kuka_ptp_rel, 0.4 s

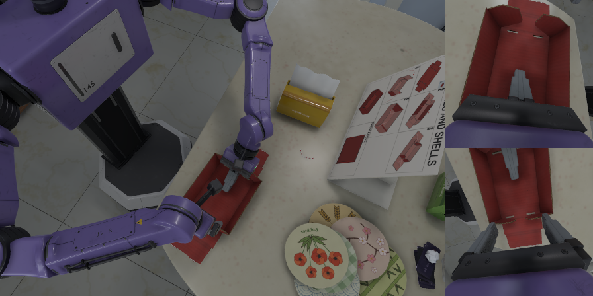R joints 73 44 106 97 57 100 -73, 522 -137 95, -1 26 -96, 100 4 0, 94. L joints 76 32 83 88 93 51 -59, 523 -13 21, 3 -64 -77, -100 -3 -1, 0. Torso joints 668. Base. Camera 641 -220 814, -23 35 -91, 82 57 1

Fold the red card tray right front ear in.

R: PTP_REL {A1 -0.94, A2 -0.42, A3 -0.45, A4 -0.48, A5 -0.52, A6 -1.18, A7 0.57}
